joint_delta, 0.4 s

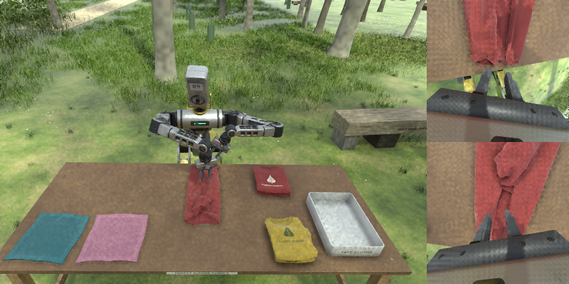R joints 112 6 -108 75 -64 78 46, 473 28 839, 1 5 -100, 31 -95 -5, 29. L joints 93 57 -85 143 -78 65 72, 263 78 830, -2 -48 -88, -21 -85 48, 30. Torso joints 226. Base. Camera 1597 -30 1803, -84 7 -54, 7 100 2

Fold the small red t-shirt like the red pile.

R526661524724472457420507 L507536524485538563284506
